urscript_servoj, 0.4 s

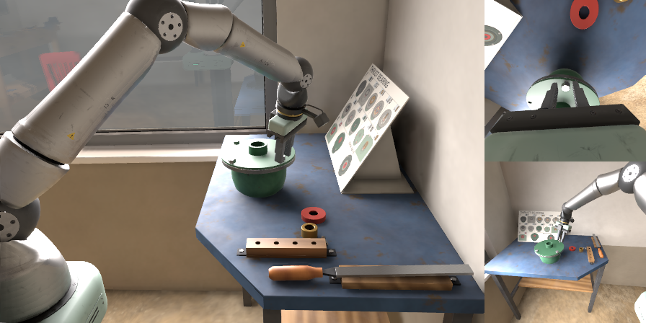R joints 54 45 9 76 10 58 -111, 505 -434 132, 22 14 -97, -84 54 -12, 29. Torso joints 519. Camera -461 -428 553, 91 9 -41, 8 -100 -5
servoj([0.9340, 0.7780, 0.1536, 1.3195, 0.1794, 1.0057, -1.9337])
rq_move(188)
set_torso([0.519])

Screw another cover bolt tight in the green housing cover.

servoj([0.8371, 0.8087, 0.1596, 1.2447, -0.1311, 1.1003, -2.3043])
